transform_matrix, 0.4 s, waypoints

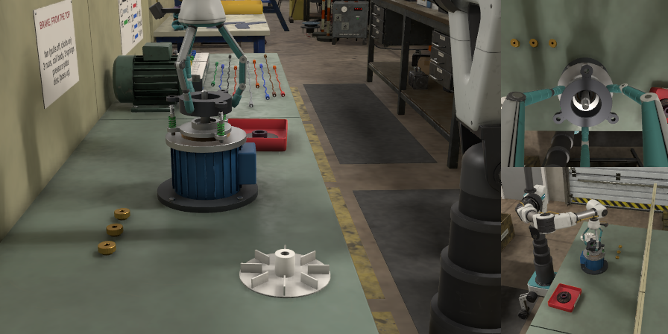R 500 -167 187, 0 0 -100, -49 -87 0, 93, tips 0 -49 198, 47 29 199, -46 28 200. Base. Camera 429 1027 466, -1 -95 -32, -100 1 -1
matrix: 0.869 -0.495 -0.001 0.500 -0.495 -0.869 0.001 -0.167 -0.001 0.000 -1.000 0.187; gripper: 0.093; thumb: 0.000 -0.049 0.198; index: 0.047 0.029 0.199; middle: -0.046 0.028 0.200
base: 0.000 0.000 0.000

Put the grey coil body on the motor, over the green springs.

matrix: 0.866 -0.500 -0.003 0.502 -0.500 -0.866 0.001 -0.165 -0.003 0.000 -1.000 0.184; gripper: 0.078; thumb: 0.000 -0.008 0.189; index: -0.009 -0.005 0.181; middle: 0.011 -0.004 0.181
base: 0.000 0.001 0.000
